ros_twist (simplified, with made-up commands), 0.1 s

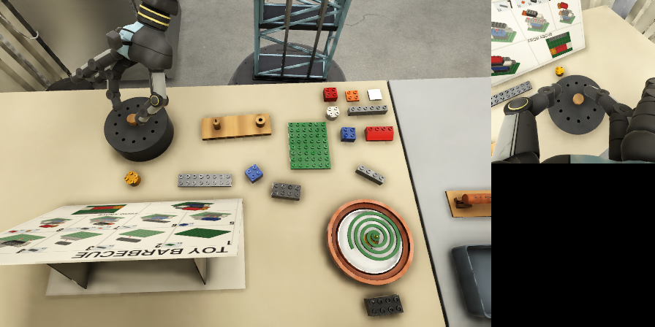R 535 -390 131, 66 -36 -66, -45 -89 3, 41, tips 0 -33 176, 30 125 157, 0 31 178, -30 124 157. Camera 871 -89 666, -38 -7 -92, -9 100 -4

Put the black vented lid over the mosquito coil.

twist: {linear: {x: -0.018, y: -0.042, z: -0.027}, angular: {x: 0.00, y: 0.00, z: 0.00}}
gripper: {position: 0.041}
thumb: {thumb_x: 0.000, thumb_y: 0.000, thumb_z: 0.000}
index: {index_x: 0.000, index_y: 0.000, index_z: 0.000}
middle: {middle_x: 0.000, middle_y: 0.000, middle_z: 0.000}
ring: {ring_x: 0.000, ring_y: 0.000, ring_z: 0.000}
